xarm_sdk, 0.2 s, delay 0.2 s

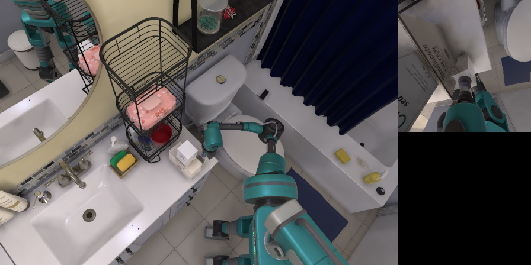R 223 -382 101, 8 2 -100, -78 -61 -8, 0. Camera 373 32 1288, -10 -40 -91, -99 -1 11
arm.set_servo_cartesian([222.8, -382.0, 100.7, -175.5, -2.0, -52.1])
arm.set_gripper_position(0)

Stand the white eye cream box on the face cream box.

arm.set_servo_cartesian([222.5, -381.7, 98.1, -175.4, -2.1, -52.1])
